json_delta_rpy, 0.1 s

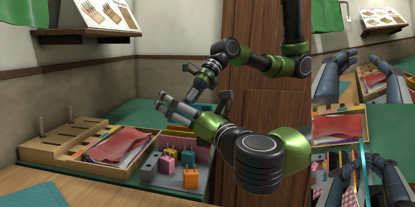R 417 -86 134, 51 -13 -85, -27 -96 -2, 2, tips 0 -9 145, 12 10 146, -12 10 147. L 473 180 220, 79 -50 34, -43 -86 -27, 26, tips 0 22 146, 12 -21 146, -12 -21 147. Base. Camera 467 710 350, 6 -97 -25, -100 -6 -1

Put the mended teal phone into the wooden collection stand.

{"right": {"position": {"x": 9.8, "y": 7.6, "z": 10.1}, "rotation": {"roll": 1.4, "pitch": 1.1, "yaw": -0.6}, "grip": 0.00}}
